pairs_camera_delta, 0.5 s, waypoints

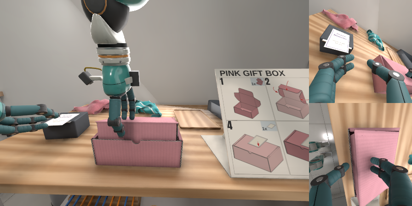R -78 50 287, 0 89 46, 3 -46 89, 49, tips 0 -35 145, 12 31 146, -12 31 146. L -307 45 307, 24 17 95, 89 -43 -15, 30, tips 0 24 145, 12 -23 147, -12 -23 147. Base. Head 0 15. Camera 249, 0 -97 -26

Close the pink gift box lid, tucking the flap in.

R: position x=-1 y=+19 z=+0 rotation rx=-12.9 ry=-0.5 rz=+0.4 grip=-4 thumb thumb_x=+0 thumb_y=+0 thumb_z=+0 index index_x=+0 index_y=-3 index_z=-1 middle middle_x=+0 middle_y=-3 middle_z=-1 | L: position x=-15 y=+9 z=+8 rotation rx=-4.2 ry=-10.3 rz=-17.9 grip=-1 thumb thumb_x=+0 thumb_y=+0 thumb_z=+0 index index_x=+0 index_y=+0 index_z=+0 middle middle_x=+0 middle_y=+0 middle_z=+0 | base forward=+0 left=+0 turn_left=+0.0
